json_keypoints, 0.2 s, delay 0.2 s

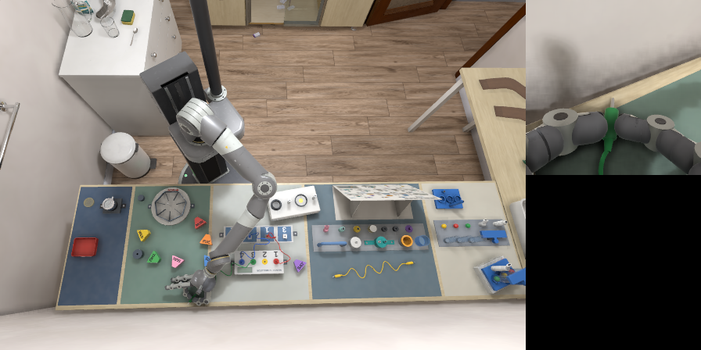R 597 -450 792, 25 -81 -53, -91 -39 17, 5, tips 0 -17 158, 30 123 158, 0 11 161, -30 123 158. Base. Camera 673 -141 2279, -25 21 -94, 57 82 3
{"arm": {"points": [566.7, -353.4, 856.0, 608.1, -445.6, 790.0, 585.3, -455.4, 794.2], "thumb": [0.0, -17.3, 158.1], "index": [30.3, 122.9, 158.5], "middle": [0.0, 11.1, 161.0], "ring": [-30.3, 123.4, 158.1]}, "base": [0.0, 0.0, 0.000]}

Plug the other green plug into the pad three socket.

{"arm": {"points": [565.3, -353.4, 866.0, 603.7, -446.6, 800.1, 585.7, -454.4, 803.6], "thumb": [0.0, 1.9, 145.9], "index": [30.3, 109.8, 168.7], "middle": [0.0, -18.8, 138.9], "ring": [-30.3, 111.3, 167.6]}}
